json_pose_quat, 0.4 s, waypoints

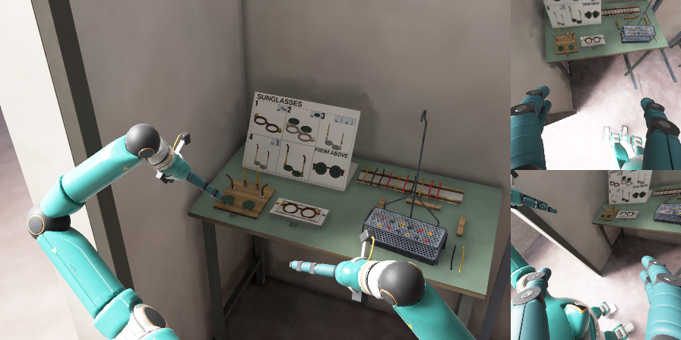R 335 -28 482, 23 78 -58, 78 -51 -37, 126, tips 0 -75 146, 12 74 147, -12 74 147. L 336 395 475, 55 7 -83, 14 -99 1, 126, tips 0 75 145, 12 -74 147, -12 -74 147. Base. Camera -324 -511 1312, 56 59 -58, 71 -71 -3
{"right": {"position": [0.335, -0.028, 0.482], "rotation": [0.351, -0.817, -0.351, -0.293], "gripper": 0.126, "thumb": [0.000, -0.075, 0.146], "index": [0.012, 0.074, 0.147], "middle": [-0.012, 0.074, 0.147]}, "left": {"position": [0.336, 0.395, 0.475], "rotation": [0.015, -0.955, -0.068, -0.288], "gripper": 0.126, "thumb": [0.000, 0.075, 0.145], "index": [0.012, -0.074, 0.147], "middle": [-0.012, -0.074, 0.147]}, "base": [0.000, 0.000, 0.000]}

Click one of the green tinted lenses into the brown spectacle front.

{"right": {"position": [0.335, -0.029, 0.482], "rotation": [0.352, -0.816, -0.351, -0.294]}, "left": {"position": [0.336, 0.394, 0.476], "rotation": [0.016, -0.955, -0.068, -0.288]}, "base": [0.049, -0.057, -0.002]}
